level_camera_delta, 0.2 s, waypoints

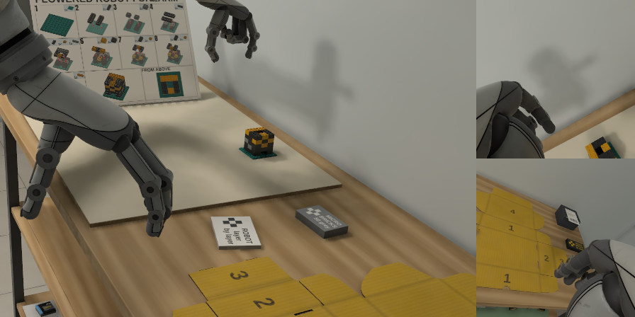R -117 318 599, 0 100 0, 100 0 -2, 104, tips 9 -10 133, 25 112 135, 7 113 135, -11 113 131. L 18 366 1426, 8 100 -5, -85 4 -52, 43, tips 12 -10 130, 16 -91 132, 7 -47 80, -11 -44 71. Base. Camera 598, 3 39 92, 100 -8 0

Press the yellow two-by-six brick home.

R500500500500500500500 L492484496500500500501t500500500i500501500m500500500r500500500 B500500500
